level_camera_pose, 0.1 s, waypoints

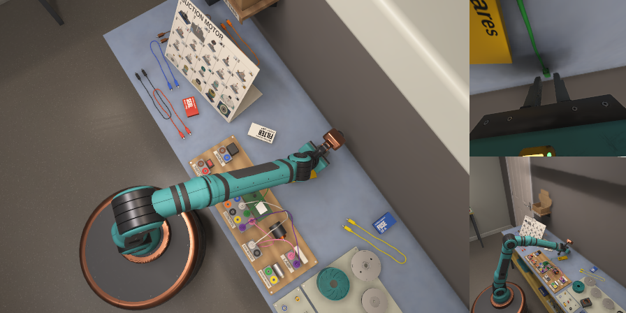R 340 1241 319, 58 68 44, -60 -1 80, 24. Base. Camera 1268, -1 97 23, 100 1 0
R585810330558568544440499580024 B500500500

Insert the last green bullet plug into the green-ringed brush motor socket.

R585813330558568544440500580024
